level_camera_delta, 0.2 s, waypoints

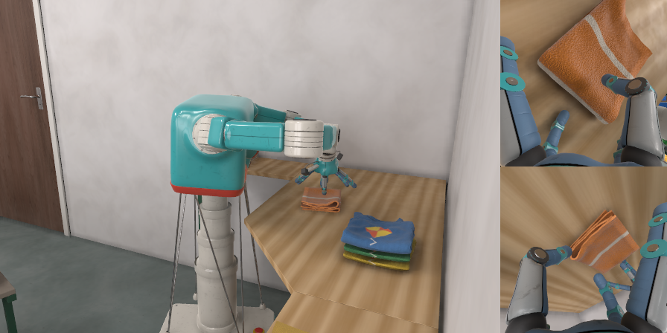R 257 454 1328, 8 92 39, 23 -40 89, 46, tips 0 -30 123, 96 0 109, 0 30 123, -96 0 109. L 285 526 1535, -11 82 -55, -17 -57 -81, 66, tips 0 40 123, 96 0 109, 0 -39 123, -92 0 112. Base. Camera 564, 0 28 96, 100 0 0

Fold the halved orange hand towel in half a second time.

R500500500500500500501t500500500i500500500m500500500r499500499 L499502497500500500501t500500500i500500500m500500500r496500496 B500500500
